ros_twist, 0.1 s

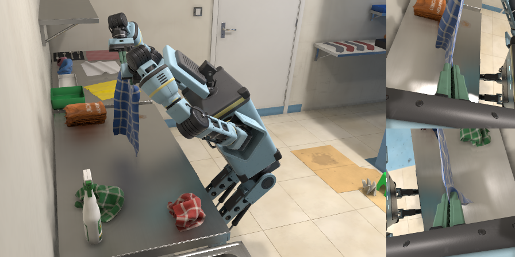R 511 -100 1321, -1 56 -83, 100 3 0, 2. L 506 116 1322, 0 -71 -71, -100 0 0, 3. Base. Camera 737 1601 1887, -28 -84 -46, -95 30 3

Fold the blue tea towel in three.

right_twist: {linear: {x: 0.000, y: 0.000, z: 0.000}, angular: {x: 0.00, y: 0.00, z: 0.00}}
right_gripper: {position: 0.000}
left_twist: {linear: {x: 0.000, y: 0.000, z: 0.000}, angular: {x: 0.00, y: 0.00, z: 0.00}}
left_gripper: {position: 0.005}
cmd_vel: {linear: {x: 0.000, y: 0.000}, angular: {z: 0.00}}
